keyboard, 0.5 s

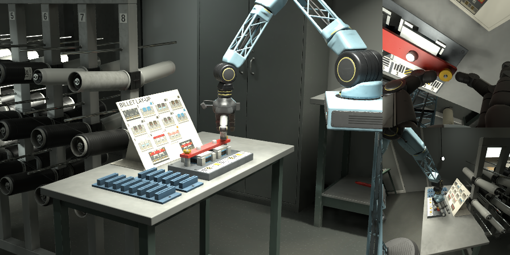R 142 569 2312, 0 100 1, 11 -1 99, 38, tips 0 -32 158, 30 122 159, 0 29 160, -30 122 160. Base. Camera 1509, 0 22 98, 100 0 0

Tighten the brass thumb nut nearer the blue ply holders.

> a46 r24 s68 q30 index 0 1 -2 ring 0 3 -2
